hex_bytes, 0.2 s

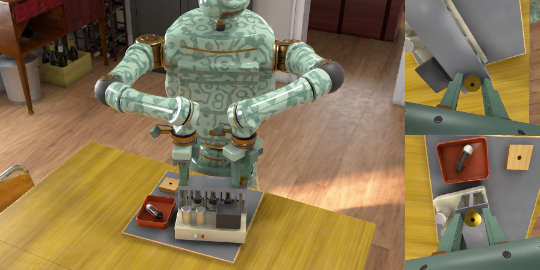R -56 875 1175, -1 100 0, 10 0 99, 33. L 107 874 1161, 0 100 0, 78 0 63, 33. Base. Camera 1042, 0 53 85, 100 0 0

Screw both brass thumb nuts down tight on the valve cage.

8068067FC7FC8017EDDEA800800800800800800B3C800800800
